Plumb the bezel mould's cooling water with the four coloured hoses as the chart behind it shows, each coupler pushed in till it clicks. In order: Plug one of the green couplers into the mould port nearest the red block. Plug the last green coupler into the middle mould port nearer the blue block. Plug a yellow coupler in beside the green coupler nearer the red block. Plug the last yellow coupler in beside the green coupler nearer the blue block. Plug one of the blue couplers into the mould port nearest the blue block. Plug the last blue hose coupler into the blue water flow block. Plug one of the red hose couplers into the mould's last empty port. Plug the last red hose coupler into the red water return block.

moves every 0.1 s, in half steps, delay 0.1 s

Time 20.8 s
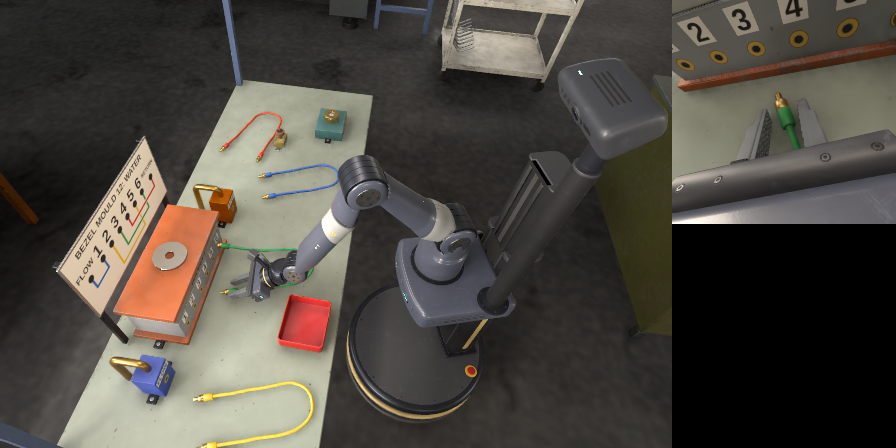C552 R435779398417556498497500600032e521671410

R500504503500500500500
hold
R502500501500500500468
hold
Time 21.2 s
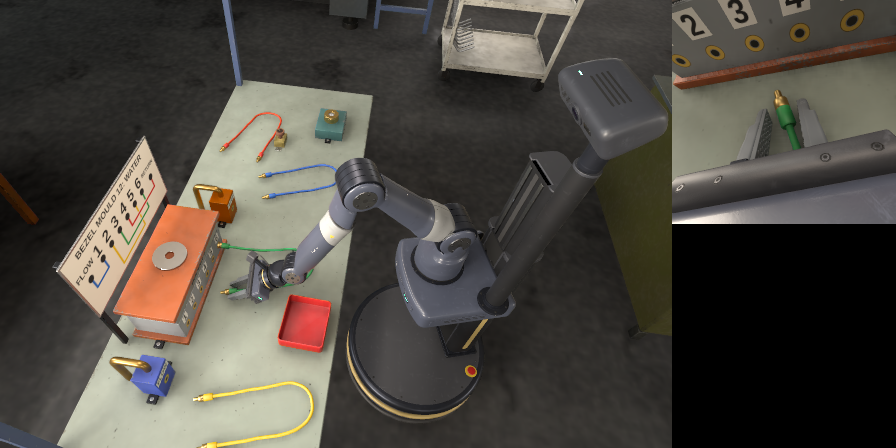C552 R434780398417556497497500600032e520672410

hold
hold
hold
hold
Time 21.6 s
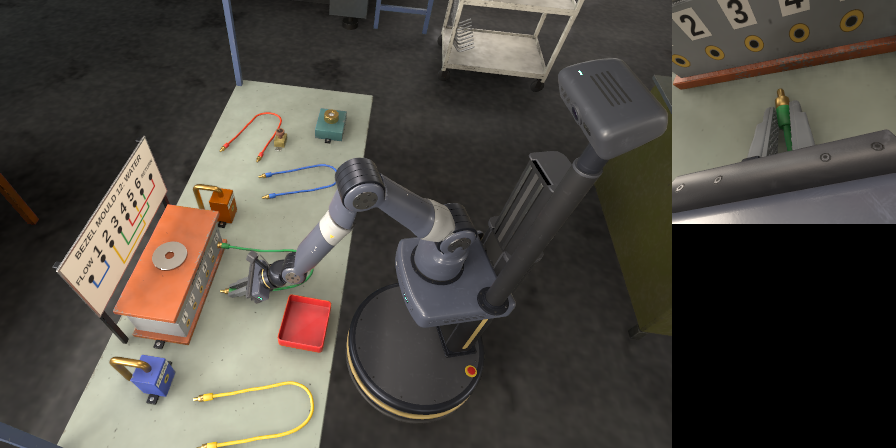C552 R434780398417556497497500600015e520672410

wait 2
R503480497500502500500
R502460494500506500500
R497456492500512500500
R491464489500516500500
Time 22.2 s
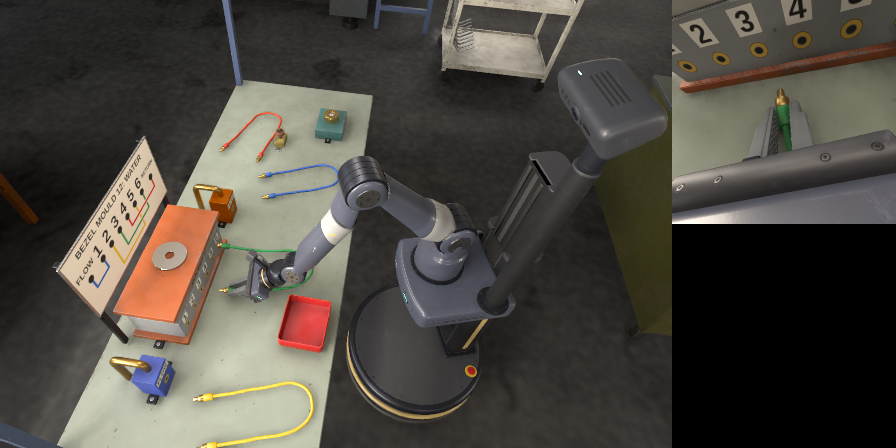C552 R434775397417556500500500600015e524668409

R484474481500518500500
R477484480500518500500
R471494485
R468498494
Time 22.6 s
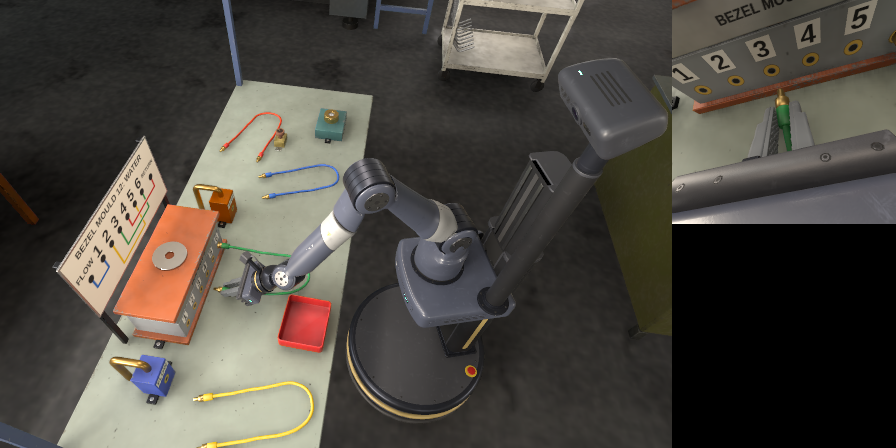C552 R430771393418557510512500599015e524669404

R480500499
hold
hold
hold
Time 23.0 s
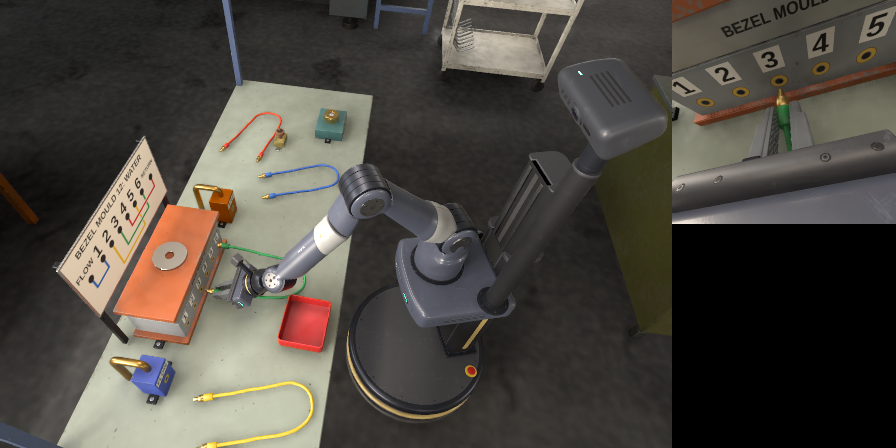C552 R426771392418557510513500599015e523670404

R495496503
R488496505
R485498505
R486498504
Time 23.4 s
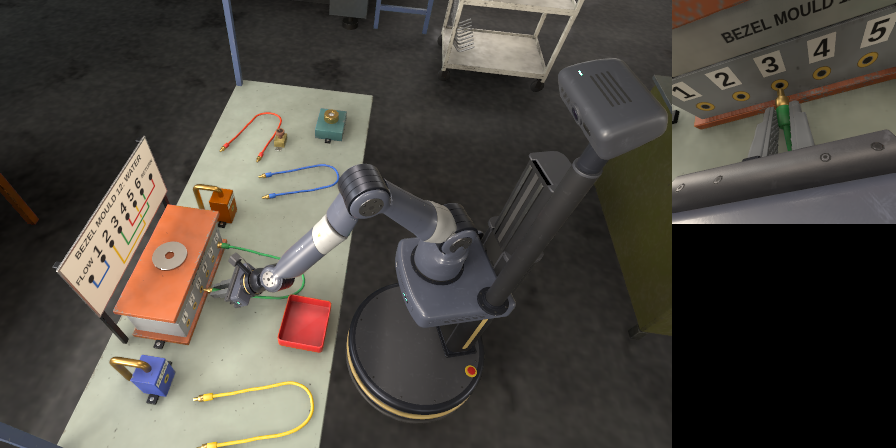C552 R424771393418556510512500599015e522671405

R489498504
R489498504
hold
hold
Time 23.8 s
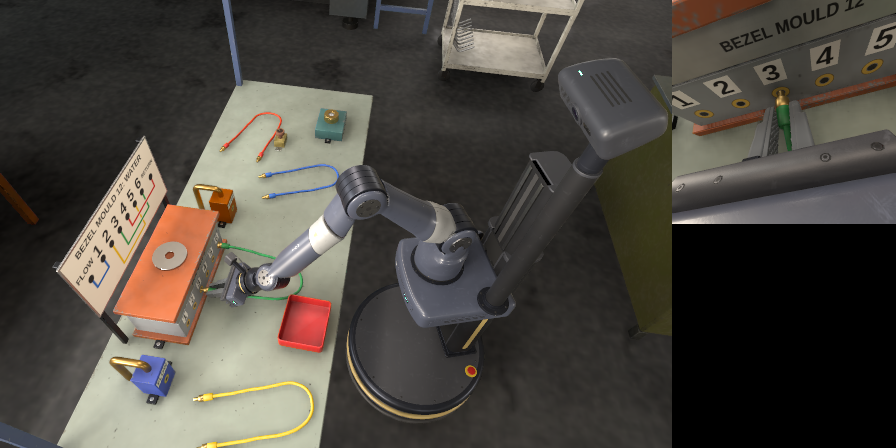C552 R422771393418557510513500599015e521672405

R486496504
R474496506
R465496507
R461496506
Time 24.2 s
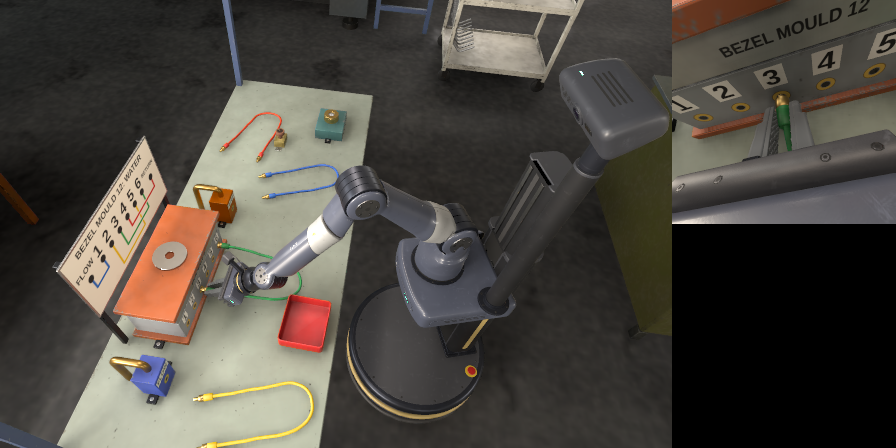C552 R420771393419558510513500599015e520673405

R461498506
R466498505
hold
hold
R486496504
